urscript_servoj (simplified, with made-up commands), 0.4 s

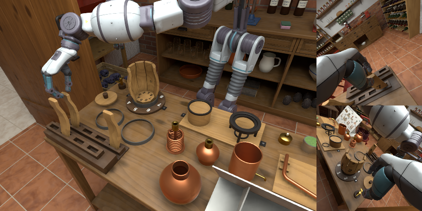R joints 49 67 -53 117 76 -54 -7, 561 -257 267, -1 0 -100, 64 77 0, 60, tips 21 18 153, 29 98 154, 6 98 155. L joints 74 -6 -70 40 20 -69 72, 919 -127 212, 8 3 -100, -94 -33 -8, 22, tips 21 -37 153, 30 -80 154, 6 -80 154. Torso joints 569. Base. Camera 996 644 654, -44 -63 -64, -79 61 -6
right: servoj([0.8632, 1.1711, -0.9312, 2.0396, 1.3299, -0.9406, -0.1286])
right: rq_move(127)
right: set_thumb([0.021, 0.018, 0.153])
right: set_index([0.029, 0.098, 0.154])
right: set_middle([0.006, 0.098, 0.155])
left: servoj([1.2980, -0.1080, -1.2297, 0.6951, 0.3498, -1.2070, 1.2486])
left: rq_move(207)
left: set_thumb([0.021, -0.037, 0.153])
left: set_index([0.030, -0.080, 0.154])
left: set_middle([0.006, -0.080, 0.154])
set_torso([0.569])
set_base([0.000, 0.000, 0.0000])

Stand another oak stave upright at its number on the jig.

right: servoj([0.8636, 1.1717, -0.9307, 2.0410, 1.3293, -0.9406, -0.1276])
right: set_thumb([0.021, 0.017, 0.153])
right: set_index([0.029, 0.097, 0.154])
left: servoj([1.3169, -0.1204, -1.3376, 0.6401, 0.4234, -1.1529, 1.2897])
left: rq_move(233)
left: set_thumb([0.022, -0.044, 0.152])
left: set_index([0.030, -0.075, 0.154])
left: set_middle([0.006, -0.076, 0.154])
set_base([0.000, 0.000, 0.0003])
